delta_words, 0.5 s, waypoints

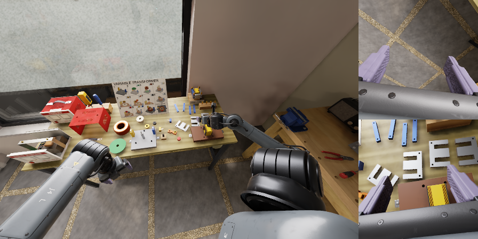R 179 646 520, -10 71 70, 99 0 14, 94. L -296 640 155, 0 100 1, 78 -1 63, 94. Base. Head -58 52. Camera 1671, 0 79 62, 100 0 0

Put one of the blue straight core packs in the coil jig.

R left 32 down 37 away 68 tipaway 3 cw 4 close 54 B500500500
